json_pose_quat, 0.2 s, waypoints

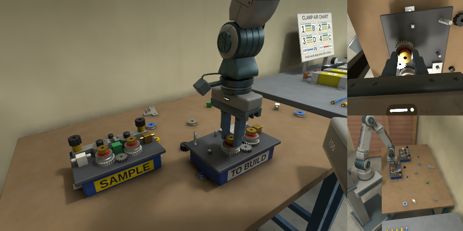R 382 -34 101, 0 0 -100, 78 -63 0, 30. Base. Camera 345 397 359, 36 -83 -42, -92 -38 -5
{"arm": {"position": [0.382, -0.034, 0.101], "rotation": [0.000, -0.901, -0.433, 0.001], "gripper": 0.030}, "base": [0.000, 0.000, 0.000]}

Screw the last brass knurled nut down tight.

{"arm": {"rotation": [0.000, -0.750, -0.661, 0.001]}}
